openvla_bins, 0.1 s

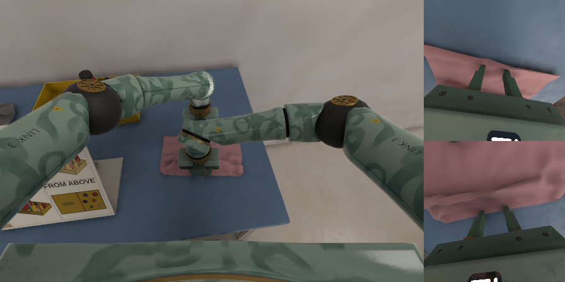R -35 103 621, 1 55 84, 100 0 -1, 39. L -36 -9 691, 0 71 71, 100 -2 2, 39. Base. Head 0 57. Camera 594, 0 -54 -84

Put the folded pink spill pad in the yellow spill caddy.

128 128 129 128 128 128 91 128 128 128 128 128 128 91 128 128 128 128 128
